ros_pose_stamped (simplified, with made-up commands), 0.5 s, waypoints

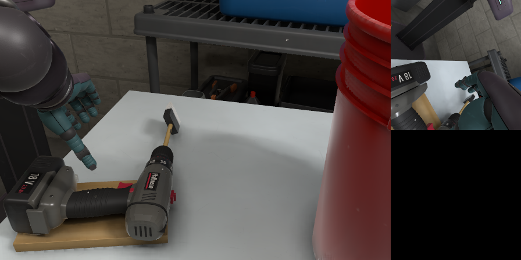R 566 103 156, -3 33 -94, -99 12 7, 96, tips 15 -11 124, 21 99 126, 4 104 125, -13 105 122, -28 103 103. Camera 1048 30 458, -74 42 -53, 50 87 -1
pose: {position: {x: 0.5660, y: 0.1031, z: 0.1564}, orientation: {x: -0.651, y: 0.740, z: 0.137, w: 0.099}}
gripper: {position: 0.0960}
thumb: {thumb_x: 0.0153, thumb_y: -0.0105, thumb_z: 0.1236}
index: {index_x: 0.0211, index_y: 0.0994, index_z: 0.1262}
middle: {middle_x: 0.0039, middle_y: 0.1044, middle_z: 0.1250}
ring: {ring_x: -0.0128, ring_y: 0.1051, ring_z: 0.1218}
little: {little_x: -0.0282, little_y: 0.1027, little_z: 0.1030}

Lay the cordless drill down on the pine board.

finished: true
